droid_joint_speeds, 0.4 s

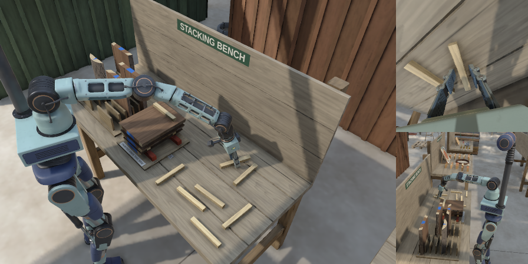R joints 7 91 -48 39 68 51 138, 733 -252 16, 28 -1 -96, 6 100 1, 42. Torso joints 449. Base. Camera 142 -1068 1144, 31 65 -69, 90 -43 1

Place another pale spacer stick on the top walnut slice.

[0.00, 0.00, 0.00, 0.00, 0.00, 0.00, 0.00, 0.98, 0.000, 0.000, 0.000, 0.000]
